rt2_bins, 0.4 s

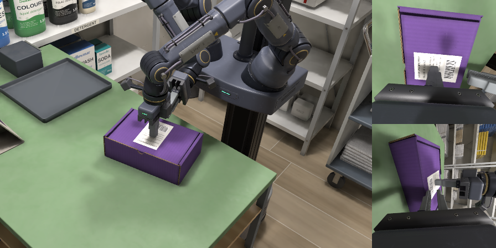R 476 32 109, 90 21 -38, 37 9 92, 14. L 561 56 91, -1 0 -100, -97 -24 1, 0. Base. Camera 1268 660 881, -64 -44 -63, -62 78 8

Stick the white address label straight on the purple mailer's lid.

0 114 125 99 124 152 130 222 128 128 128 128 128 128 254 128 128 128
